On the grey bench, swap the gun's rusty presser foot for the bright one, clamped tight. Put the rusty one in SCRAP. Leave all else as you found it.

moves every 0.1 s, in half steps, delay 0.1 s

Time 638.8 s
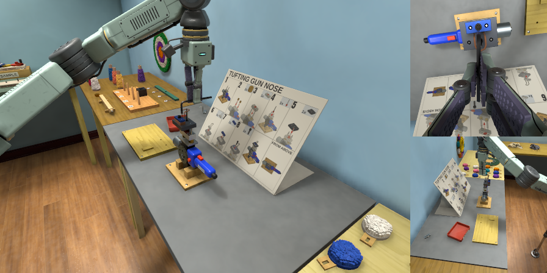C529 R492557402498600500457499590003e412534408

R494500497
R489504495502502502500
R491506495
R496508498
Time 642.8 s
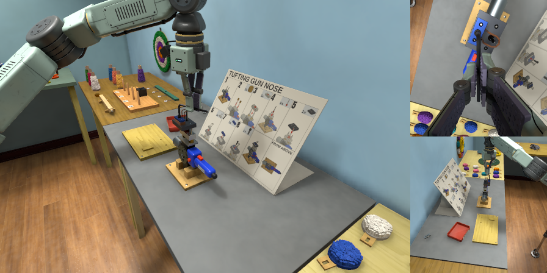C529 R490558390499600503555498583003e405522404

R487496487500550500500
R480498482500574500500
R474500481500594500500
R467500486498606500500e482532530
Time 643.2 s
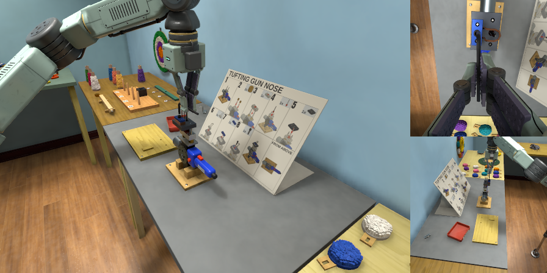C529 R487557387501600504586498552003e403523406

R462500494498612502500e482538532
R460500501500614502500e477532530
R463500508500612502500e475526525
R464498516500612500500
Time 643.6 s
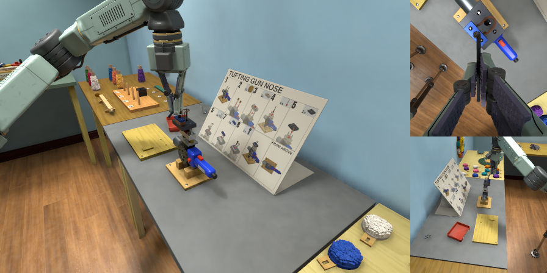C529 R479557386503600502596498472003e399529413

R469500525500612500500
R475500529500612502500e478518516
R482500534500612502500e485516512
R490498537500610500500e485506508
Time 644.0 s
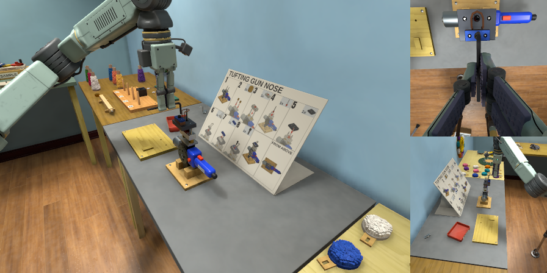C529 R472557392503600499543498410003e394535417

R498500540500608500500e493508505
R503500541502610500500e506512503
R514500538502612500500e514508498
R522500535500612500500e517494492
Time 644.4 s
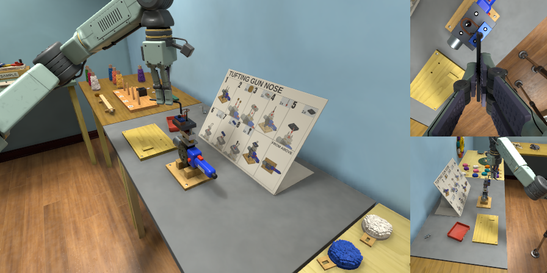C529 R472557400501600497464497407003e393538419

R527500529500614500500e519490488
R534500524500614498500e526488485
R538498518502616498500e532488482
R541498509502614498500e537488478
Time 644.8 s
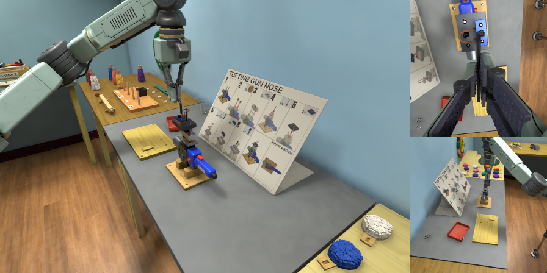C529 R478557407498600497407497464003e398536416

R542500501500616498500e539490476
R541500493500616500500e539490474
R538500484500612500500e537494476
R533500478500606498500e530496481
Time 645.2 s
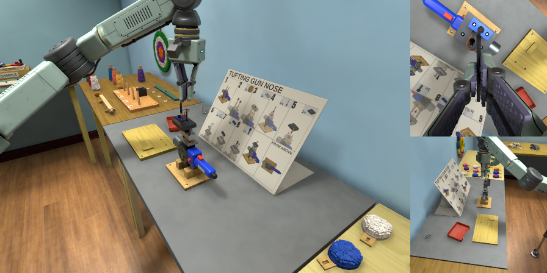C529 R487557406496600499412497547003e406534411

R524500481500588498500e520498486
R516498482500570500500
R508498487500544500500
R503500494
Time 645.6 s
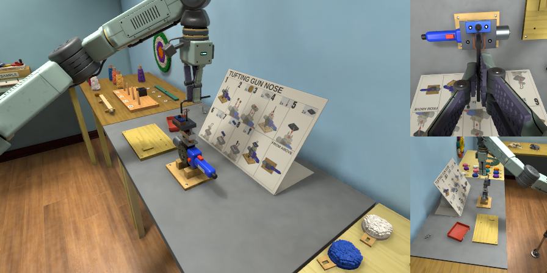C529 R492556402497600501453498588003e412533408

hold
R500500500500500500500
hold
R496502498
R491504495500502500500
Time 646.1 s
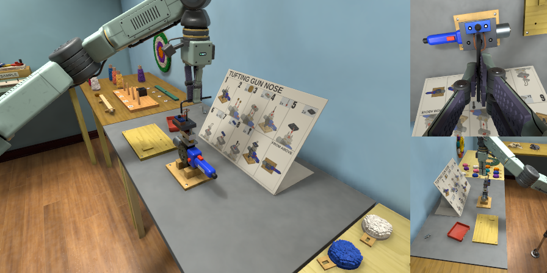C529 R492557402497600501456498590003e412534408

R491506495
R494508497
R500508498
R500508500
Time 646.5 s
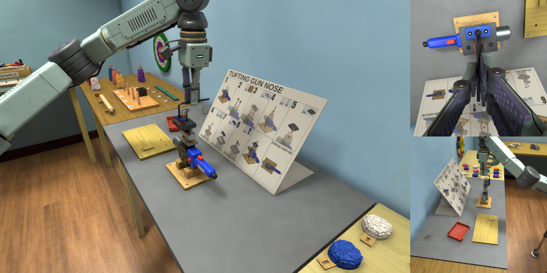C529 R491558401497600501457498590003e411534409

R498506504502488500500
R495504509500468500500
R488500517500446500500
R482500520500426500500
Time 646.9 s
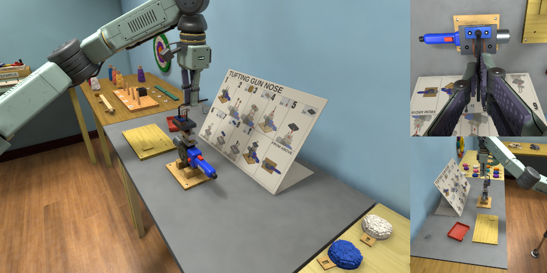C529 R490559402497600501443498582003e410534410

R476500519500412500500
R468500517500400502500
R462500512500394502500
R461500504500394502500
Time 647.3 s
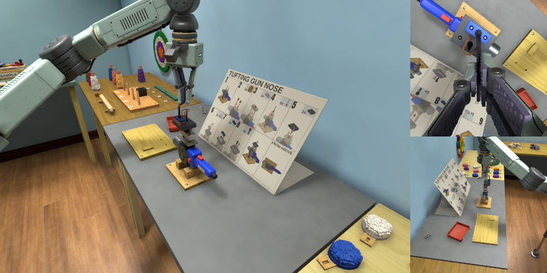C529 R484559406498600498404498529003e403533412

R460500496500392502500e449472504
R463500488498392502500e448466500
R466500480498394502500e459486505
R471500475498394502500e467496508
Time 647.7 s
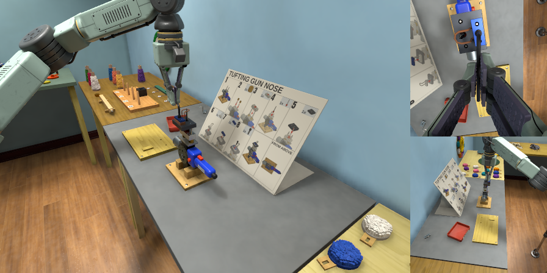C529 R476559406500600497413498451003e392527414

R477500469498394502500e475502507
R482500464498392500500e483504506
R490500461498394500500e491506505
R499500460496392500500e500506504
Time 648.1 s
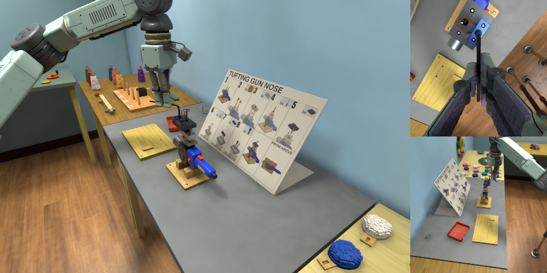C529 R470559399502600498473499404003e386526415

R506500460496392500500e512510503
R514500461498392498500e517502496
R522500464500394498500e523498493
R528500469500394498500e533506494
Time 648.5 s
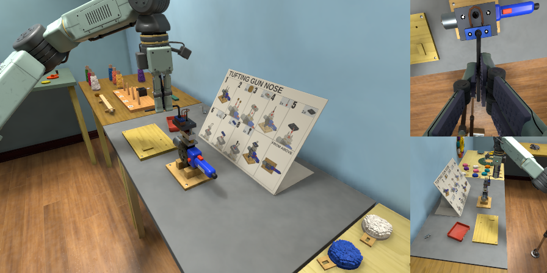C529 R472559391503600500550498414003e387527415

R533500476498392498500e535502492
R536500482498394498500e538502488
R539500490500392498500e540504488
R541500497500394498500e538502486
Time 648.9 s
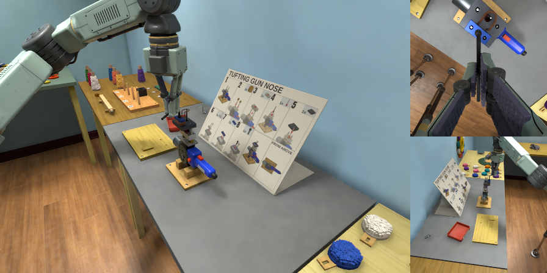C529 R478559386502600502597499475003e395526412

R542500505500392496500e531490479
R539500512502394496500e530498483
R534500518502398498500e528502487
R526500521500414498500e515494488
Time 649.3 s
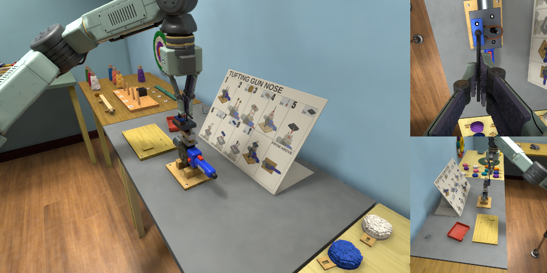C529 R486559387500600503586498552003e403526408

R520500518500430498500e508490487
R513500513502450498500e505492491
R505498507
R500492500502502498500
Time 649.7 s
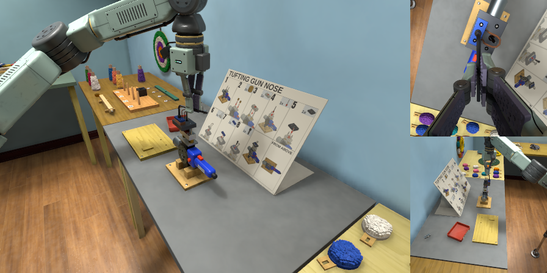C529 R490559390499600503553498585003e406525406

R496488496500518498500
R495492493500528500500
R489498489500548500500
R482500482500572500500
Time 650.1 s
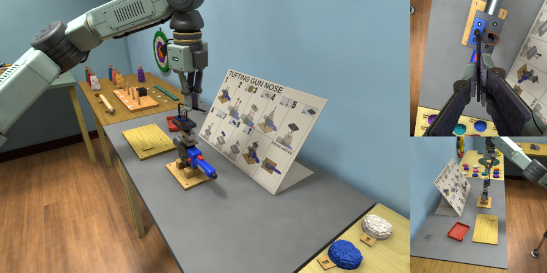C529 R489557389500600504566497575003e406524406

R472500483500590500500
R466498484500604502500
R463498492500610502500
R462500500500612502500
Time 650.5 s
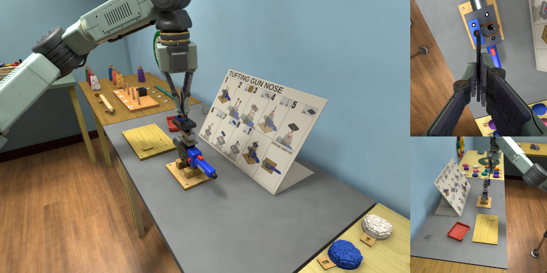C529 R483557386503600503599497515003e402528410

R463500510500612502500
R464500518500614502500e477530526
R469500525500612500500e470514519
R473500529500612500500e464498512
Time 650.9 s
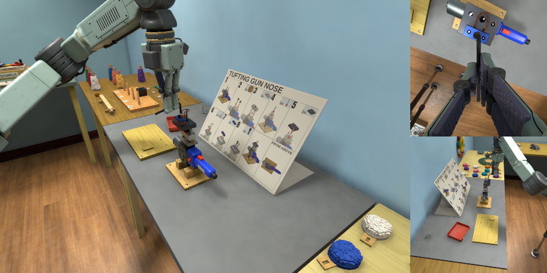C529 R475557388504600500577497436003e397535416

R480500534500610502500e477504509
R488500537500610502500e493518509
R498500538500608500500e497510506
R506500539500608500500e504508502
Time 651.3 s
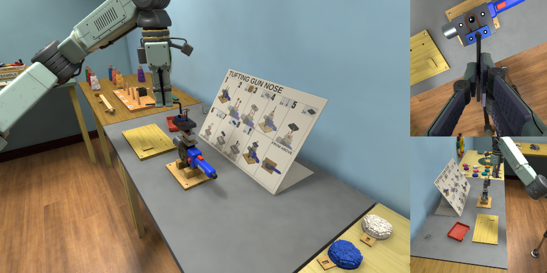C529 R471557396502600497506497400003e392537419

R512498538502608500500e512506497
R520500534502610500500e517498492
R527500531500612500500e522486486
R533498526500614498500e528486485
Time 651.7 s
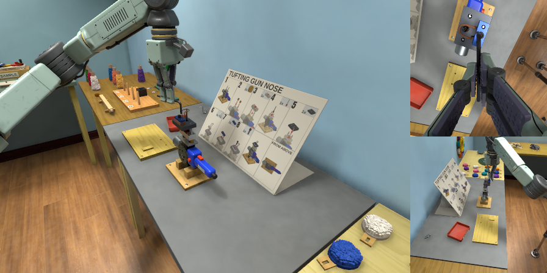C529 R474557404499600496432497427003e395537418

R538500518500612498500e532488482
R541500511502616498500e537488478
R542500501502616498500e539488476
R541498493500616500500e539490474
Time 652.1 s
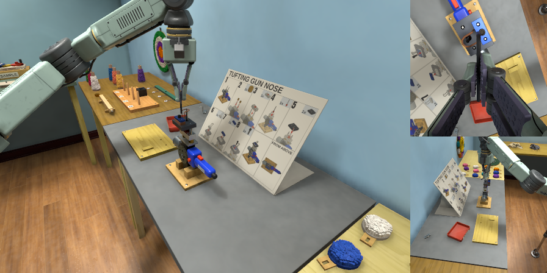C529 R483557407497600498400497502003e402535414

R538500486500612500500e537494476
R534500480500608498500e531496479
R527498479500592498500e524498485
R516498482500572500500e515498490
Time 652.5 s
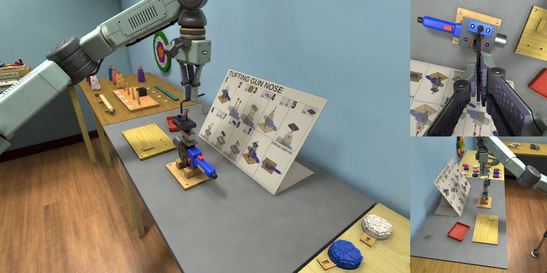C529 R490556404496600500432498573003e410533409

R510500487500548500500
R505500492500522500500
R500500498500506500500
hold
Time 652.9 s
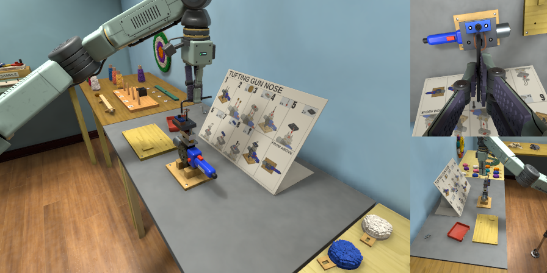C529 R492556401497600501457497590003e413533407

R500500500
R498502498
R491504495500502500500
R488504497
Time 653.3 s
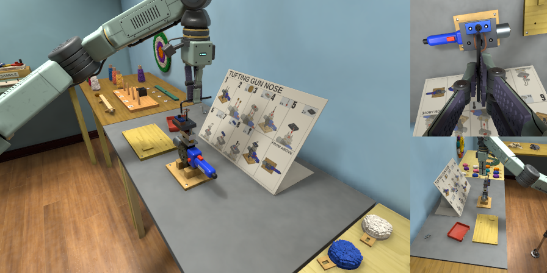C529 R492557401497600501457497590003e412533407

R492506497
R498510498
R500510500
R498506504500490500500
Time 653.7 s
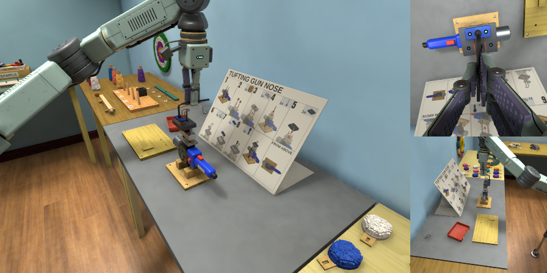C529 R491558401497600501458497591003e410534409

R495504509500472500500
R488500515500450500500
R482500520500432500500
R475500521500416500500
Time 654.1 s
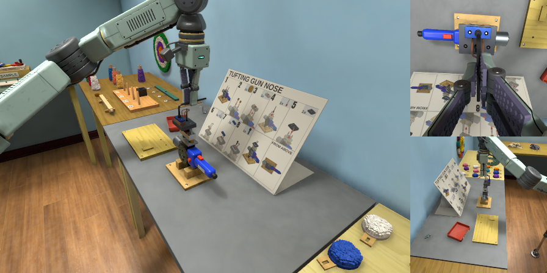C529 R489559403497600500435498576003e409534410

R470500519500402502500
R464500514500396502500
R461500506500392502500
R462500498500394502500
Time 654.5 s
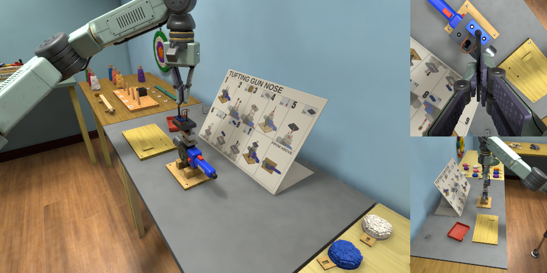C529 R482559407498600498401499514003e401531413

R463500490500394504500e448468498
R464500484498392504500e453480503
R468500476498392502500e467498508
R473500471498392502500e473506511
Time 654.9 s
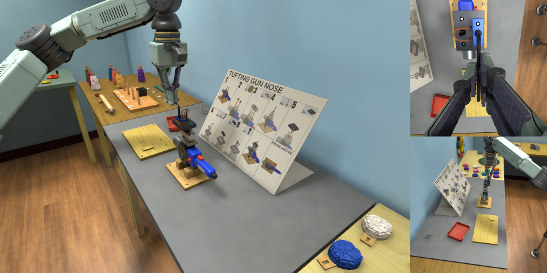C529 R474559405500600497421498438003e390526414

R482500466498394502500e481506508
R488500462498394502500e489506505
R497500459498392500500e498504502
R504500460498394500500e506504501
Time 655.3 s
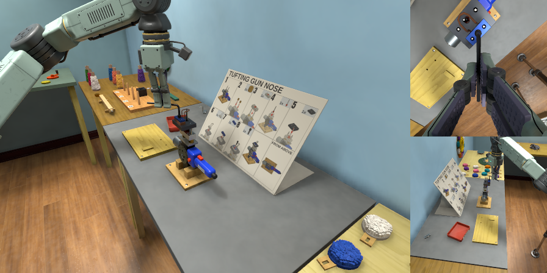C529 R470559397502600498489498401003e385526415

R512500461498392500500e514502498
R520500466498394500500e521504496
R525500471500394498500e531508495
R531500475500394498500e533502492
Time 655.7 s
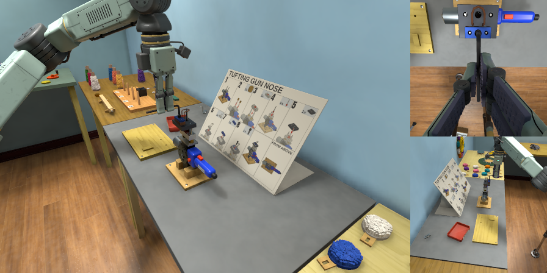C529 R473559389502600500563499423003e388526414

R536500482500392498500e536500488
R540500488500392498500e540504488
R541500497500392498500e536500484
R542500505500390498500e532494481
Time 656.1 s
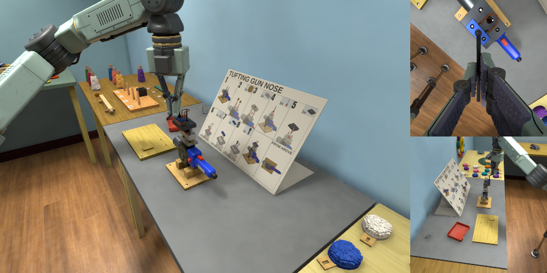C529 R480559385501600502600499491003e397527412

R539500512502392498500e532502485
R534500518502396498500e526498485
R528502521502410498500e514490483
R520500520502426498500e508486485
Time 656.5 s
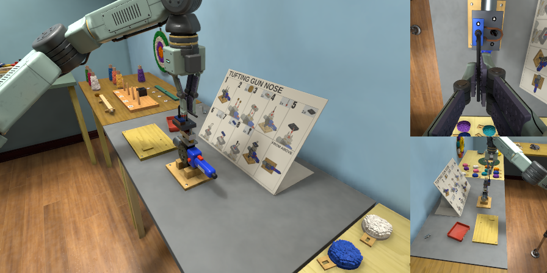C529 R488559388499600502577499563003e405526408

R512500517502446498500e503490490
R507498511502470498500
R500492502502496500500
R496490496502516500500
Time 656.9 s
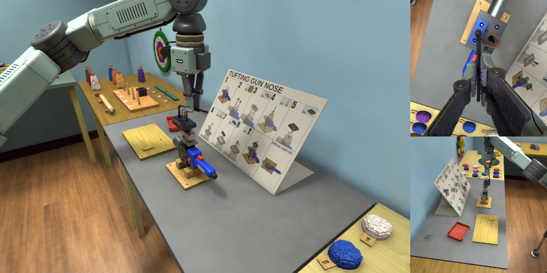C529 R490558391499600503552498586003e406524405

R495492493502528500500
R489496489500542500500
R482498484500564500500
R476498483500584500500
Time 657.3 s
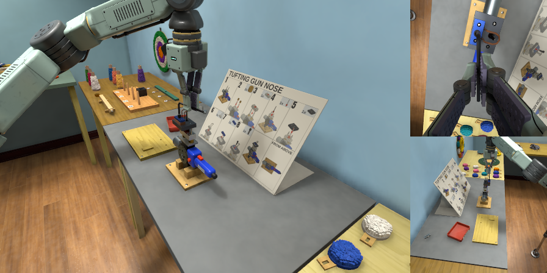C529 R488557389500600504572498570003e405524406

R470500484498598500500
R465500490498604500500
R460500498500608500500
R461498506500608502500
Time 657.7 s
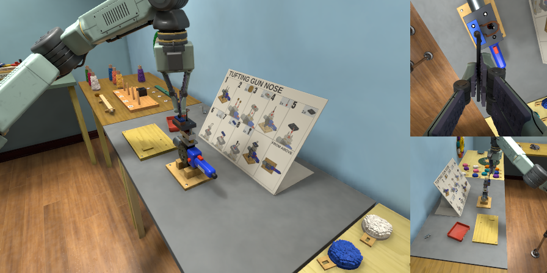C529 R481557386503600503600497504003e401528411

R464500514500608502500
R466500520500608502500e477526524
R469500527500608500500e470510517
R477498530500606500500e469500511
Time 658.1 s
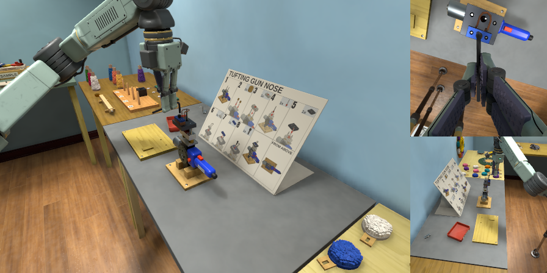C529 R474556389504600500572497431003e396535417

R484500536500606500500e477506509
R492500539500606500500e483500504
R498500540500610500500e492498501
R504498539502610500500e500496498
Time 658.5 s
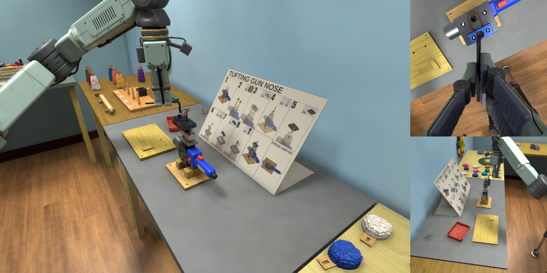C529 R471557397503600497502497400003e390535419

R512500540502610500500e507492495
R520500534502608500500e517494492
R527500529500608500500e527500491
R532500524500608500500e530498487
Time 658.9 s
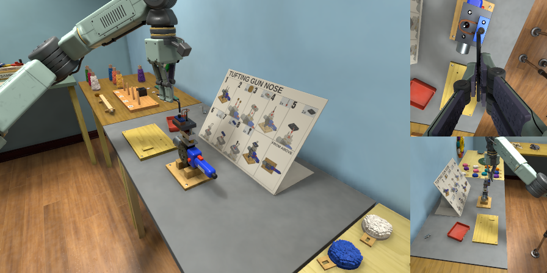C529 R474556405500600496429497430003e392534418

R534500518500602498500e536498486
R531498512502590498500e534502488
R524500505502572498500e527498489
R516500502500546500500e515494490
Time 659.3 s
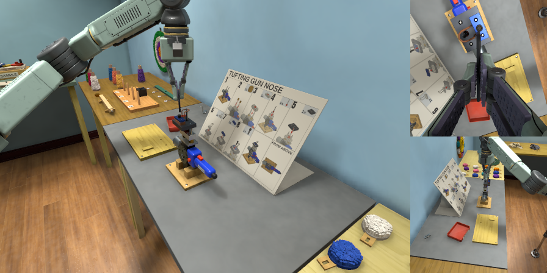C529 R480556408498600497400497492003e400534415

R508498501500520500500e507498495
hold
hold
R498500500500500500500
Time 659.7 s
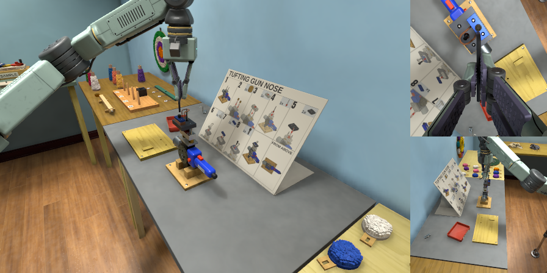C529 R482556409497600498400497506003e402534414

R498502498
R499504490500502500500
R501506488
R501508494
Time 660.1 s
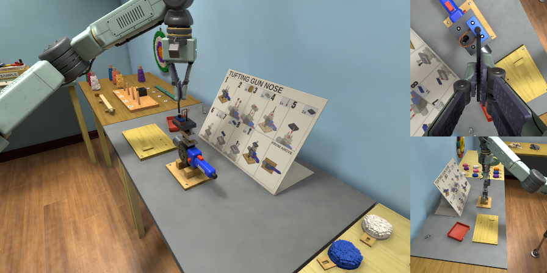C529 R482557407497600498400498507003e402534414

R500510498
R500508500
R496506500500492500500
R490502501500474500500
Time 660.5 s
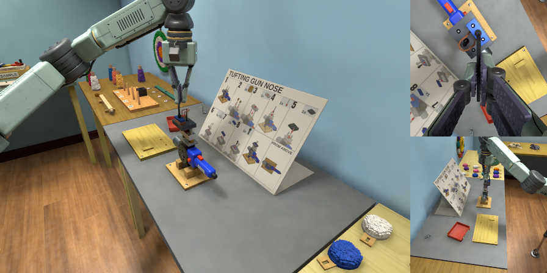C529 R482558407497600498400497507003e401535414

R482500498500452500500
R474500495500432500500
R471500489500416500500
R470500482498404502500
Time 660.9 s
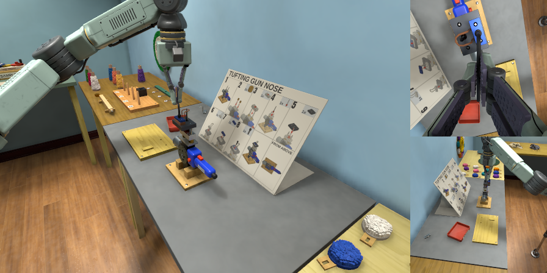C529 R477559406499600497406498467003e396533416

R472500477498398502500
R475498469498394500500
R482498466498394500500e472480497
R490498463498396502500e488492499
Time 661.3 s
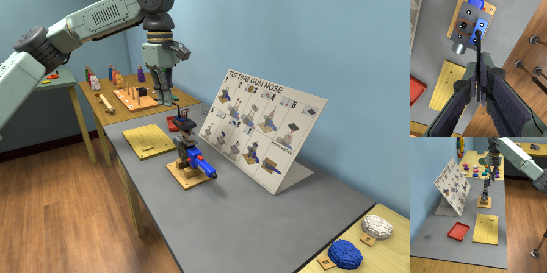C529 R471558401502600498455499411003e387528416

R498498462498396500500e498498498
R504500460498394500500e508504499
R512500463498394498500e520510500
R520498466498394498500e523500495
